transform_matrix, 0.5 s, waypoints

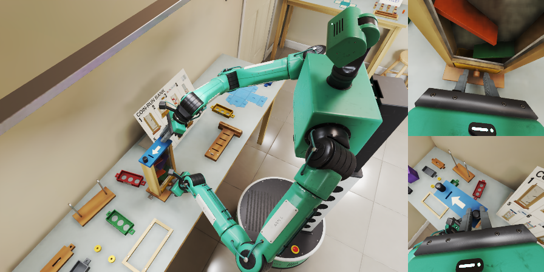R 666 120 1086, 57 26 -78, 42 -91 0, 19. L 639 195 816, 63 -23 -74, -35 -94 0, 36. Base. Camera 365 753 1936, 12 -61 -78, -98 -19 -1
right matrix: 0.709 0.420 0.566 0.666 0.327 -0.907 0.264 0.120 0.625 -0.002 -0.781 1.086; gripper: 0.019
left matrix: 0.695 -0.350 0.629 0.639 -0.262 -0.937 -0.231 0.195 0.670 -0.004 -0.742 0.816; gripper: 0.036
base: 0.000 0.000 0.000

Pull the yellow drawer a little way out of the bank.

right matrix: 0.704 0.420 0.573 0.667 0.328 -0.908 0.262 0.120 0.630 0.003 -0.777 1.088; gripper: 0.000
left matrix: 0.694 -0.350 0.629 0.640 -0.262 -0.937 -0.232 0.194 0.671 -0.004 -0.742 0.812; gripper: 0.010
